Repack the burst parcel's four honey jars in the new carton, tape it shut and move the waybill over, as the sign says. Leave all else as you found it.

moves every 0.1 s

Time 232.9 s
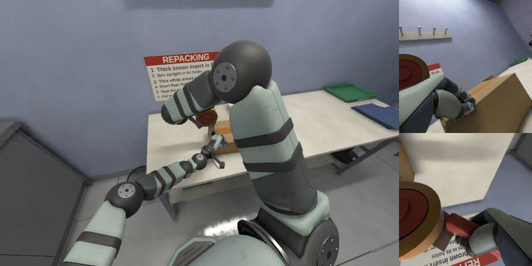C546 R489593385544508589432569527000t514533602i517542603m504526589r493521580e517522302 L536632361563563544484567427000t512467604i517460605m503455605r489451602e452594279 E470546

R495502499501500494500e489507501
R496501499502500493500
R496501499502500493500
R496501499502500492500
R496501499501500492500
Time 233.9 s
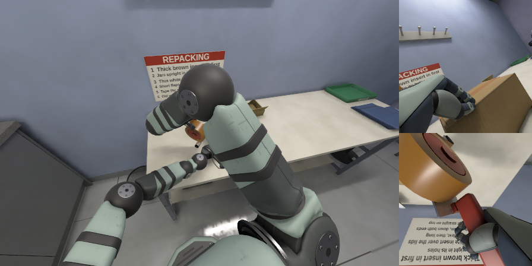C546 R484595384545493589452582531000t515537601i522542604m504522584r493517575e505528300 L536632361563563544484567427000t512467604i517460605m503455605r489451602e452594279 E470546

R500500499
hold
R501499499499500499500
Rr500499497
Rm500502498r500503499
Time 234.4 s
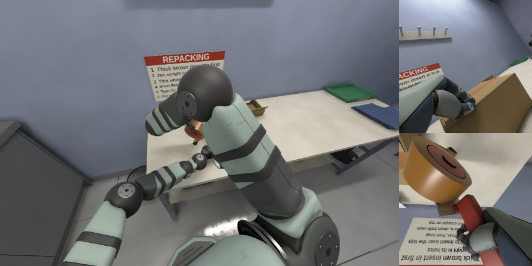C546 R484595384545492589452582531000t515538601i517544604m504522584r493517573e505528299 L536632361563563544484567427000t512467604i517460605m503455605r489451602e452594279 E470546

Rm500499496r501504501
Rm500499495r501505502
Rm500498494r501505501
Rr500501497
Rm501499495r499499494
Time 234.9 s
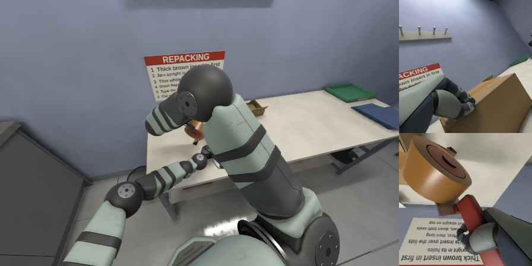C546 R484595384545493589452582531000t514538601i517544604m504523580r494523573e505528299 L536632361563563544484567427000t512467604i517460605m503455605r489451602e452594279 E470546

Rm501499495r499497492
hold
Rm500499495r500498492
Rm500499495r500497491
Rm500499495r500497491
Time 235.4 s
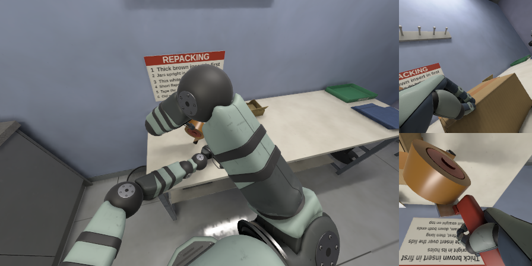C546 R484595384545493589452582531000t514538601i517544604m504523578r493521570e505528299 L536632361563563544484567427000t512467604i517460605m503455605r489451602e452594279 E470546

Rm500499495
Rm500499495
hold
hold
R502500500
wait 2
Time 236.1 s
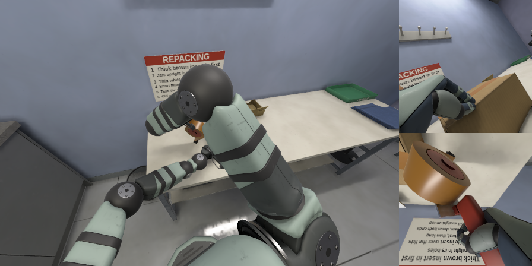C546 R484595384545493589452582531000t514538601i517544604m504523576r493520569e505528300 L536632361563563544484567427000t512467604i517460605m503455605r489451602e452594279 E470546

R501499499
hold
hold
Re496501497
Re491500491
R501498500499499499500e491499489
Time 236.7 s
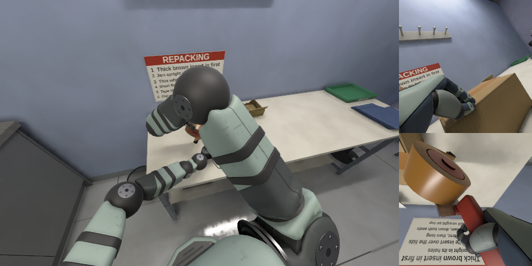C546 R484595384545493589452582531000t514538601i517544604m504523576r493520569e503528298 L536632361563563544484567427000t512467604i517460605m503455605r489451602e452594279 E470546

R501494500498497499500e502494495
R501490501496494500500e515488501
R502486501495491500500e522484502
R502485501494490499500e524483501
R501484501494489499500
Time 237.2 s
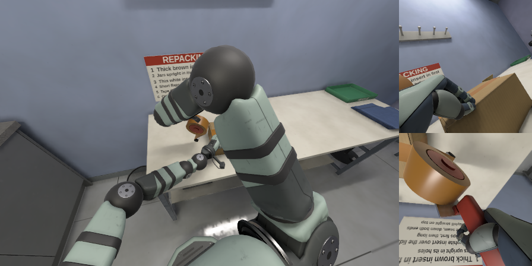C546 R484590384532499595449584518000t514538601i517544604m504523575r493520569e510521296 L536632361563563544484567427000t512467604i517460605m503455605r489451602e452594279 E470546

R501484502494489500500
R502484502494490500500
R502484502494490499500
R501484502495489499500
R501484502495489500500
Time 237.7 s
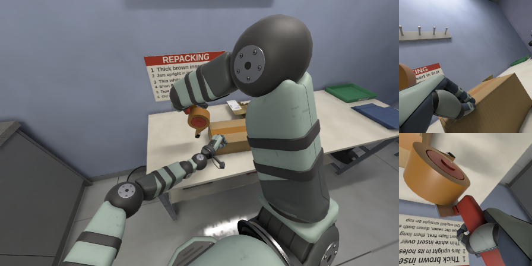C546 R484582386512508599447585500000t514538601i517544604m504523575r493520569e524514296 L536632361563563544484567427000t512467604i517460605m503455605r489451602e452594279 E470546

R501484501494490500500
R502484502494490499500
R503484502494489499500e519496500
R505484503494490500500
R514485504495492502500
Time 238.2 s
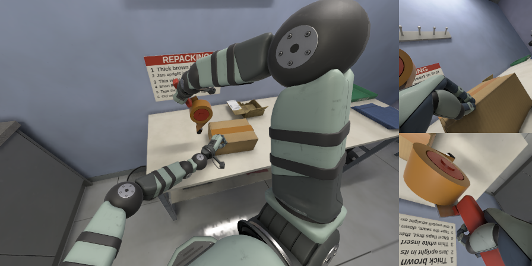C546 R485574387494518598447583481000t514538601i517544604m504523575r493520568e536511296 L536632361563563544484567427000t512467604i517460605m503455605r489451602e452594279 E470546

R524488505496493503500
R532492505497496504500
R534495505498498505500
R533497505498500505500
R533497505498500504500
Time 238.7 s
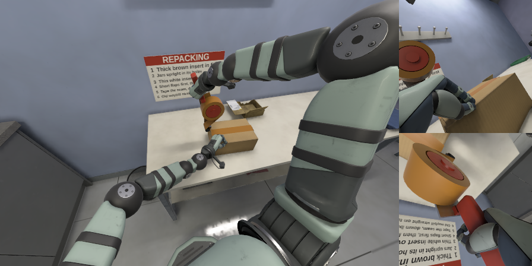C546 R501571390487521597441577475000t514538601i517544604m504523575r493520568e554511296 L536632361563563544484567427000t512467604i517460605m503455605r489451602e452594279 E470546

R533497505499500504500
R534497505499500505500
R533497505498500505500
R533497505498500505500e521505498
R533497505499501505500e513502496
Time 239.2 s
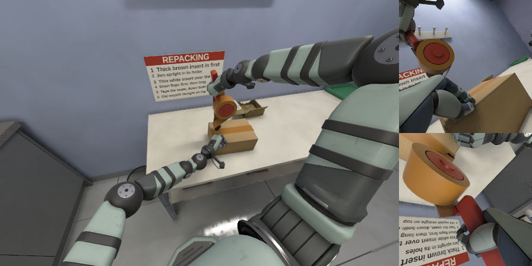C546 R517570393484521596434570474000t514538601i517544604m504523575r493520568e568514295 L536632361563563544484567427000t512467604i517460605m503455605r489451602e452594279 E470546

R532497505499501504500e503499496
R527497503499500504500e498498497
R521497502e498499500
R512498501499500501500e499500501
R504498500e499501502
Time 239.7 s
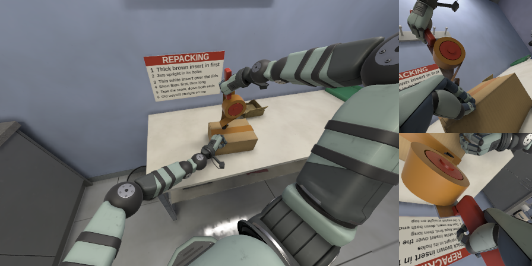C546 R530570395483521596429565473000t514538601i517544604m504523575r493520568e570514294 L536632361563563544484567427000t512467604i517460605m503455605r489451602e452594279 E470546

Re498501502
hold
R499500499
R498505499e492499504
R495510499500500499500e485498506
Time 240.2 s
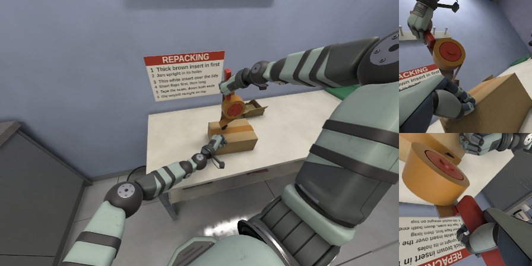C546 R529571395484521596429565474000t514538601i517544604m504523575r493520568e569514294 L536632361563563544484567427000t512467604i517460605m503455605r489451602e452594279 E470546

R494512499e484498507
R495511498e487499506
R498506498499500499500
hold
hold
R500499499
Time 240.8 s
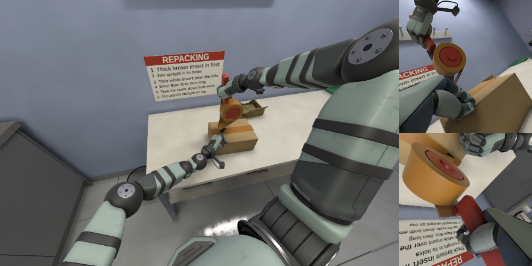C546 R528575395484522596429565473000t514538601i517544604m504523575r493520568e564513296 L536632361563563544484567427000t512467604i517460605m503455605r489451602e452594279 E470546

hold
hold
R499499499
hold
R499499499
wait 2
R500500499
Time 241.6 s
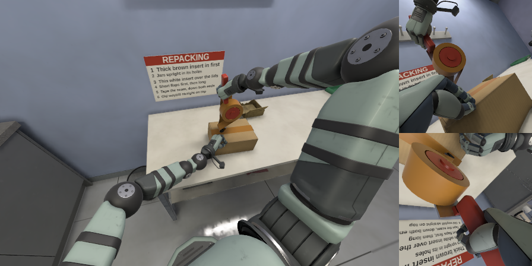C546 R528575395484522596429565473000t514538601i517544604m504523575r493520568e564513296 L536632361563563544484567427000t512467604i517460605m503455605r489451602e452594279 E470546

R500502499e495500503
R500504499e492500504
R499504499500500499500e491500504
R499505499e491501504
R500505499e491501505
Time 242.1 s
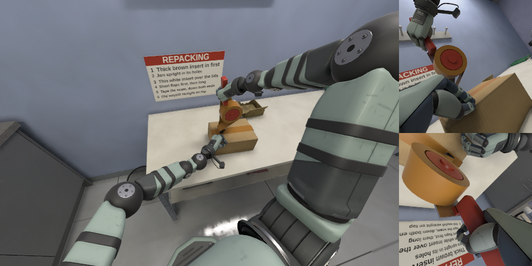C546 R528578395484521596430566474000t514538601i517544604m504523575r493520568e561513297 L536632361563563544484567427000t512467604i517460605m503455605r489451602e452594279 E470546

R500504499e492501505
R499504499e492501505
R500506498e491502505
R500498499e502501500
R501498500e506501500
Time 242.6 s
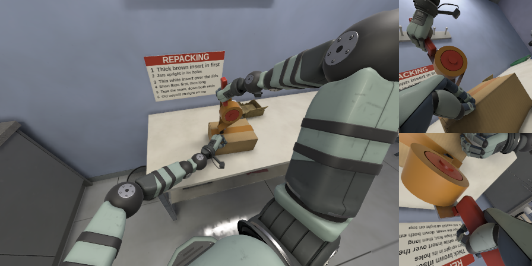C546 R527579395484522596430566473000t514538601i517544604m504523575r493520568e559513299 L536632361563563544484567427000t512467604i517460605m503455605r489451602e452594279 E470546

Re503501501
hold
hold
hold
R498499499
R494500498500500498500
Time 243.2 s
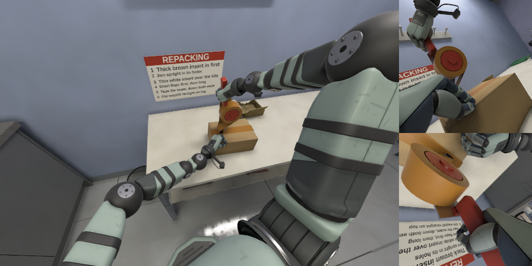C546 R527579395484521596429566474000t514538601i517544604m504523575r493520568e559513298 L536632361563563544484567427000t512467604i517460605m503455605r489451602e452594279 E470546

R491501497
R490501497500500498500
R490501497500500498500m501500495
R490501498500500498500
R490500498500500498500
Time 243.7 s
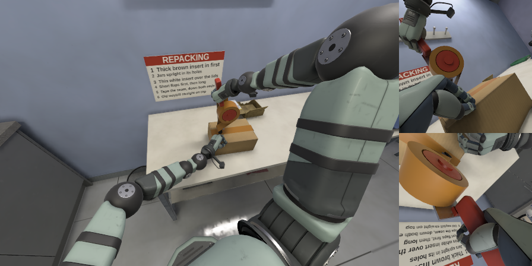C546 R522579394485522596432568474000t514538601i517544604m504523574r493520568e555512298 L536632361563563544484567427000t512467604i517460605m503455605r489451602e452594279 E470546

R490500498m501500495
R489500497500500499500
R490501498501500498500m501500495
R490500498
R490500498500500498500
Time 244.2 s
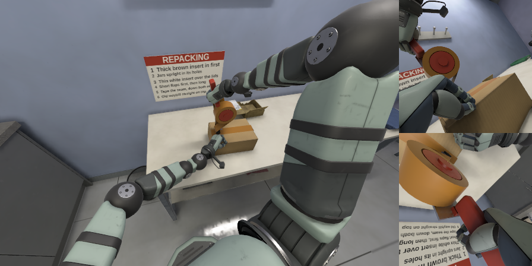C546 R517579393485521597434571474000t514538601i517544604m504524573r493520568e550511297 L536632361563563544484567427000t512467604i517460605m503455605r489451602e452594279 E470546

R490500498
R490500498501500499500
R490500497501501499500
R490500497500501498500
R490500498500500498500
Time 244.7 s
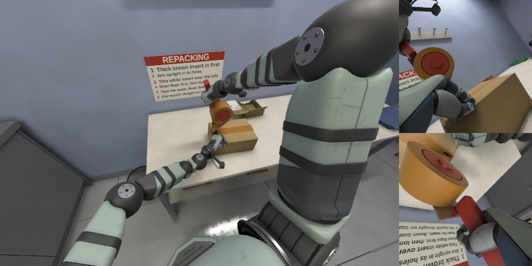C546 R511580392486522597436573475000t514538601i517544604m504524573r493520568e545511296 L536632361563563544484567427000t512467604i517460605m503455605r489451602e452594279 E470546

R491500498
R493500498501500499500
hold
hold
R500499500
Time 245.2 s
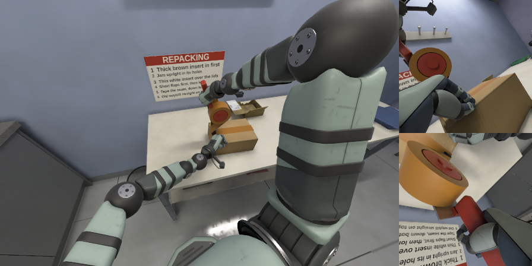C546 R509580392487521597437574475000t514538601i517544604m504524573r493520568e542510296 L536632361563563544484567427000t512467604i517460605m503455605r489451602e452594279 E470546

hold
R497500499
R493501499499499498500
R490502498499499497500
R489502498499499496500
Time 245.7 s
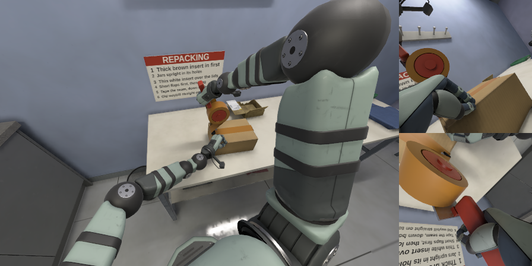C546 R506580391486523596440575474000t514538601i517543604m504524573r493520568e540511296 L536632361563563544484567427000t512467604i517460605m503455605r489451602e452594279 E470546

R490502498500500496500
R492502498500500497500
R493502498500500497500
R493502498501500496500
R493502498501500496500
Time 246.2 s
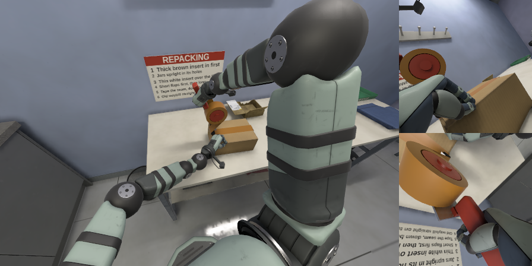C546 R502581391487523597446580474000t514538601i517543604m504524573r493520567e534511295 L536632361563563544484567427000t512467604i517460605m503455605r489451602e452594279 E470546

R493502498501500496500
R494502499501500496500
R494502499501500496500
R493503498500500497500
R493503498500500497500
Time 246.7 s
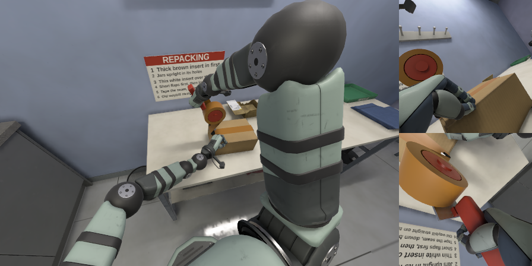C546 R499583390489523597451583475000t514538601i517543604m504524573r493520567e529511294 L536632361563563544484567427000t512467604i517460605m503455605r489451602e452594279 E470546

R494502498501500496500
R494502498501500496500
R494502499501500496500
R494502499501500496500
R493502498501500496500
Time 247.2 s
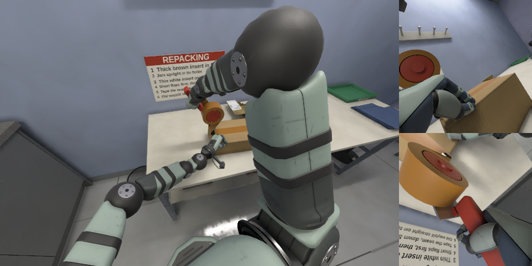C546 R495584389491522597458587476000t514538601i517544604m504524573r493520567e523512292 L536632361563563544484567427000t512467604i517460605m503455605r489451602e452594279 E470546

R493502498501500497500
R493503499501500497500
R494503499501500496500m501500494
R494502499501500495500
R494502498501500495500
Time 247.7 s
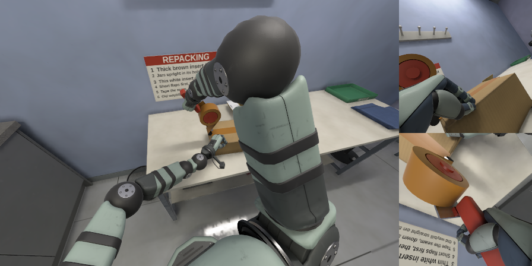C546 R492586389492521597463590477000t514538601i517544604m504525571r493519567e518514291 L536632361563563544484567427000t512467604i517460605m503455605r489451602e452594279 E470546

R494502498500500495500
R494502498500500495500m500499493
R494503498501500495500m501498492
R494503498501500495500
R494503498500500495500
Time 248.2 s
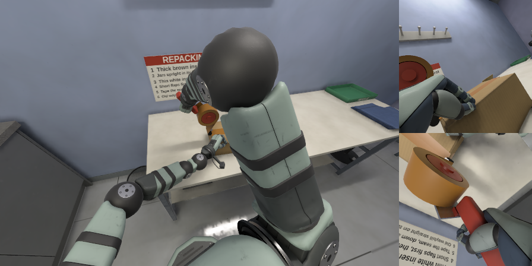C546 R489588388494520598470593479000t514538601i517544604m504524570r493519566e513516290 L536632361563563544484567427000t512467604i517460605m503455605r489451602e452594279 E470546

R494503498500500495500e496504503
R494503498500500495500e498503504
R494503499500500495500e496504503
R494503498501500495500e494505502
R494503498501500495500e495504502
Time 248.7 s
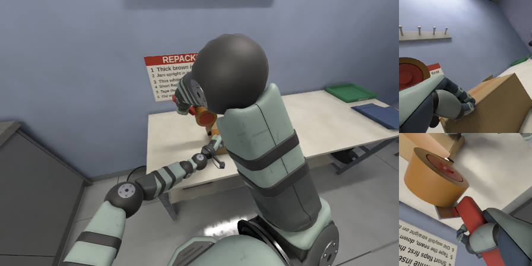C546 R485590388495520598476595479000t514538601i517544604m505524570r493519566e511517291 L536632361563563544484567427000t512467604i517460605m503455605r489451602e452594279 E470546

R495503498500500495500e495504503
R495504498500500495500e495505503
R495504498501500495500e494506503
R495504499501500495500e494506503
R496504499500500495500e495505504
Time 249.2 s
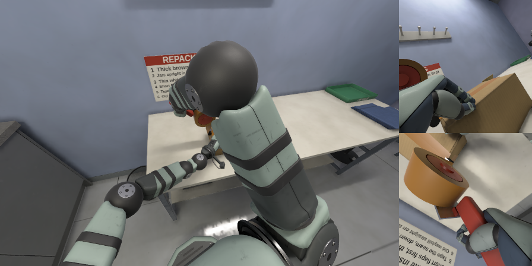C546 R482593387496519598484597481000t514538601i517544604m505524570r493519566e509519292 L536632361563563544484567427000t512467604i517460605m503455605r489451602e452594279 E470546

R496505498500500495500e495505504
R496505498500500495500e495506504
R496505498500500494500e494507503
R496504499501500494500e494506503
R496504499501500495500e494506504
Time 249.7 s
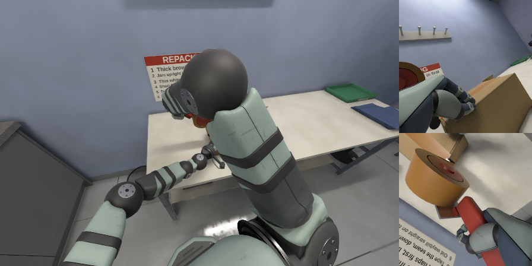C546 R480596387498518598491598482000t514538601i517544604m505524570r493519566e507522293 L536632361563563544484567427000t512467604i517460605m503455605r489451602e453594279 E470546

R497504499501500495500e494506503
R497505498500500494500e494507503
R496505498500500494500e494508503
R496505499501500494500e494508503
R497505499501500494500e493508503
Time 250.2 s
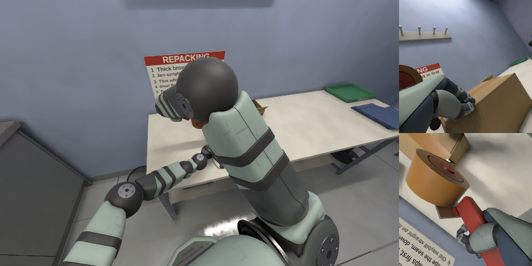C546 R478599386499517599498599483000t514538601i517544604m505524570r493519566e505524295 L536632361563563544484567427000t512467604i517460605m503455605r489451602e453594279 E470546

R498507498500500494500e491509501
R497509498500500495500
R498509499501500495500
R499506499501500495500
R500502499
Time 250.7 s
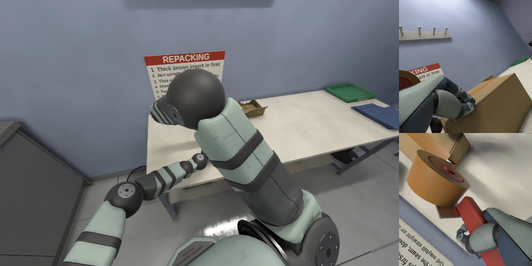C546 R476603386500516599503599484000t515538601i517544604m505524570r493519566e501528295 L536632361563563544484567427000t512467604i517460605m503455605r489451602e453594279 E470546

hold
hold
R503500501499500496500e501503506
R503500502499501495500e501505508
R504500502499502494500
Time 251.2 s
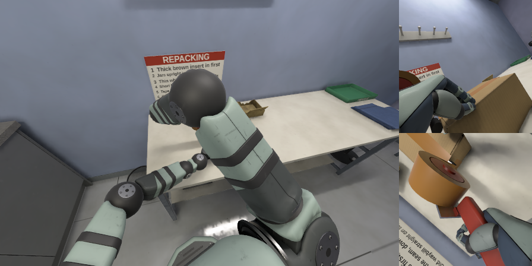C546 R476603387502516599506598484000t515538601i517544604m505524570r493519566e502529297 L536632361563563544484567427000t512467604i517460605m503455605r489451602e453594279 E470546

R504501502499503493500
R504502502499502494500
R505505502499502494500
R505508501e496509506
R504511500e496510507
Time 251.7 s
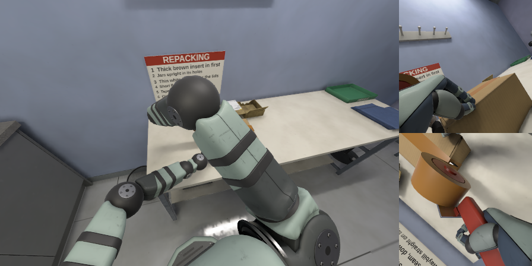C546 R477606387507518598509598482000t516538601i517545604m505524570r493518566e500532298 L537632361564563544484567427000t511467604i517460605m503455605r489451602e453594279 E470546

R505513500e496510505
R504513500e494511503
R504513500e494511503
R504512500e494511503
R507507501500499497500e499505503
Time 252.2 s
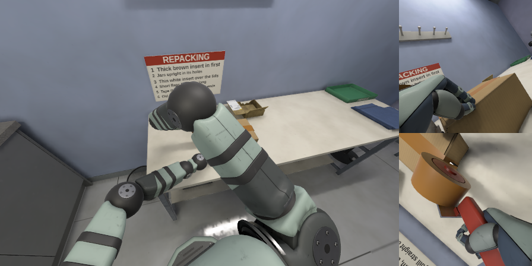C546 R477613387507518598508598482000t516538601i517545604m505524570r493518566e499536301 L536632361564563544484567427000t511467604i517460605m503455605r489451602e453594279 E470546

R510501501500499499500e503499503
R512495501500499500500e507494502
R512494501499499500500e508494502
R512493502499499500500e508494502 Lt502497499i500502499m500504499
R512493502500499500500e508494501 Lm500504499
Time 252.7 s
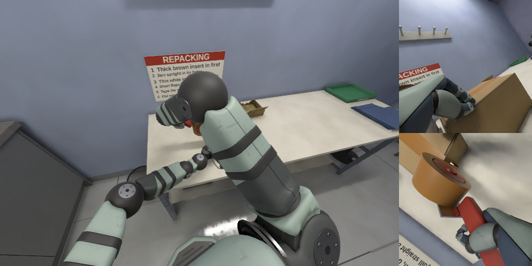C546 R481611388505519598500598481000t516538601i516545604m505524570r493518566e504532303 L537632361564563544484567427000t511467604i517460605m503454606r489450602e453594279 E470546

R512493501500500500500e508494501
R512493501499499500500e507494501 Lt501496499
R511493501499499500500e506494499 Lt501496499
R511493501499499500500e505495498
R512493502499499500500e505495499
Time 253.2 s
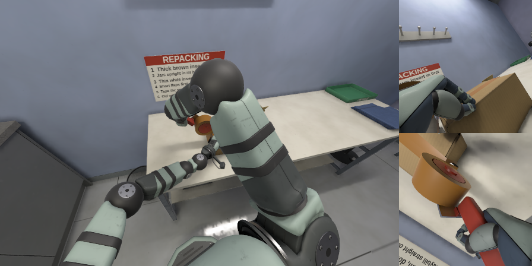C546 R484608388503521598492598479000t516538601i516545604m505524570r493518566e510527303 L536632361564563544484567427000t511468604i517461604m503454606r489450602e453594279 E470546

R512493502499499500500e507495500 Li501500500
R512493501500499500500e508495501
R511493501500499499500e508496501
R511493501499499499500e508496501
R512494501499499500500e508496501 Lt501497499
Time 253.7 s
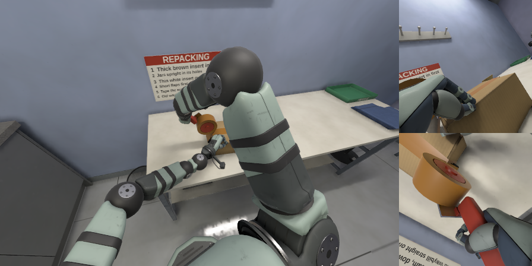C546 R488605389501523597483596478000t516538601i516545604m505524569r493518566e516524304 L537632361564563544484567427000t511468604i518461604m503454606r489450602e453594279 E470546

R512493501499499500500e508495500
R512493501499499499500e508496500
R512494501499499499500e508497501
R512494501500499499500e507497500 L499506500
Re502499500
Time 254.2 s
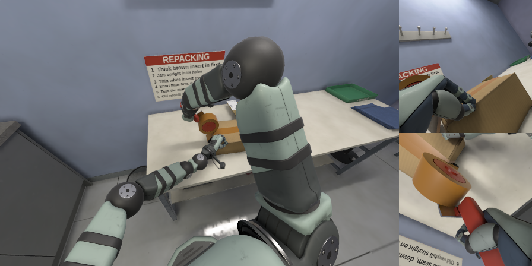C546 R492602390500524597476594477000t516538601i516545604m505524570r493518566e523520304 L537632361564563544484567427000t511468604i518461604m503453607r489450602e453594279 E470546

R506499500500499496500
Lr500501500
hold
R503500500
R496498499500499498500 L498506500
R488495497499499501500
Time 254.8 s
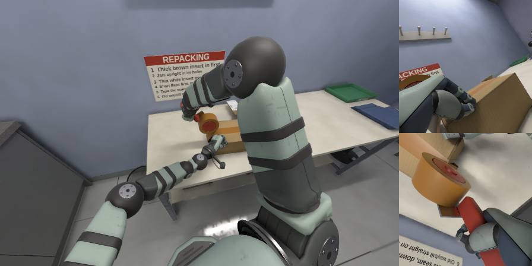C546 R491602390500524597474594477000t516538601i517545604m505524570r493518566e523521304 L537632361564563544484567427000t511468604i518461604m503453607r489450602e453594279 E470546

R481489496499498502500
R478482495499498502500
R481471496499499500500
R486460497500500497500
R490456497500500495500
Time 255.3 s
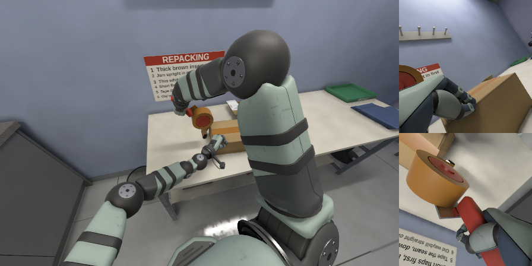C546 R482590388498525597471593476000t515538601i517544604m505524570r493519566e522517299 L536632361564563544484567427000t511468604i518461604m503453607r489450602e453594279 E470546

R491458497500500494500
R493467498500500495500
R495477498
R497488499500500498500
hold
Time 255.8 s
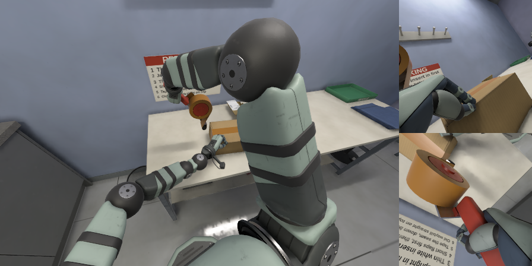C546 R479576388499525597476594476000t515538601i517544604m505524569r493519566e519515294 L536632361564563544484567427000t511468604i518461604m503453607r489450602e453594279 E470546

R500499499
hold
hold
hold
L499492499
L498483499
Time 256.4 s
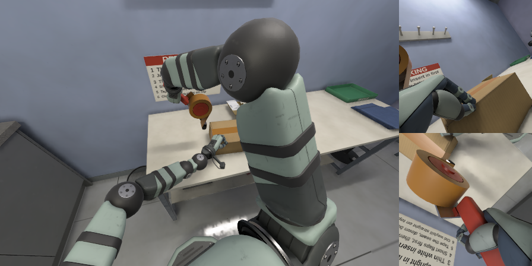C546 R479575388499524597477594476000t515538601i517544604m505524569r493519566e519515293 L536631361563564544484566427000t511468604i518461604m503455606r489450602e452593279 E470546

L494473496499500499500t501496499i500498501
L486470490499499500500r500501500
L473473482498498501500
L460482476497497501500e452478493
L453487473496496501500t501497499i499501499e449483489
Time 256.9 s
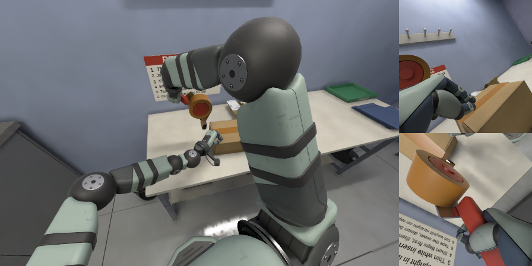C546 R479575387499524597476594476000t515538601i517544604m505524569r493519566e519514292 L525619354561566544485563424000t511466604i518459605m503458605r489451602e436580278 E470546

L453488472496496502500i499502499r500501500
L454488472496496502500
L454489472496496501500
L454489472496497501500e459484474
L454489473495497502500r500501500e459483470
